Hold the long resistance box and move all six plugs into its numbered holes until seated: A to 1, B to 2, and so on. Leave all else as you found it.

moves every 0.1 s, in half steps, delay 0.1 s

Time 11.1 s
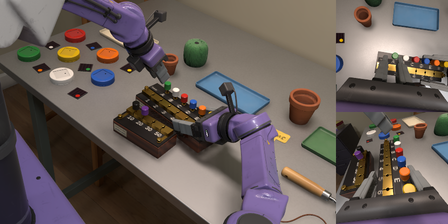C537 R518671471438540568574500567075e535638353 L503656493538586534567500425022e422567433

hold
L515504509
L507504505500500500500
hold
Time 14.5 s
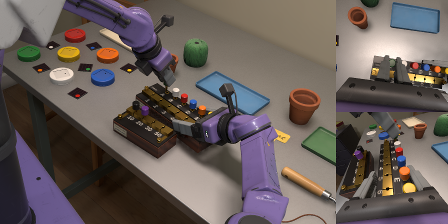C537 R518672471438539568574500567075e535638353 L505660494538586534567500426016e427569435

L452510487
L467514492
hold
L496508501
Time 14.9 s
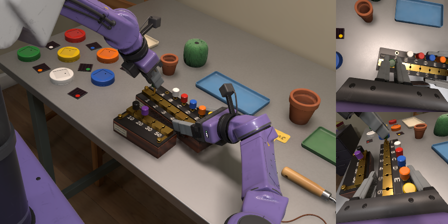C537 R518672471438539568574500567075e535638353 L498660492538586534567500426016e421567433

L499506504
hold
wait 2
L503508505
L501512504
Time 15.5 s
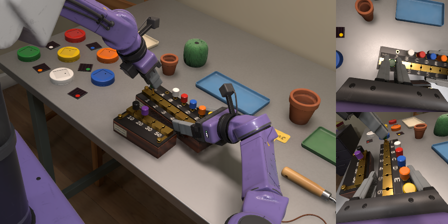C537 R518672471438539568574500567075e535638353 L498660492537586534567500426016e420567433

L501516504
L501518504
hold
hold
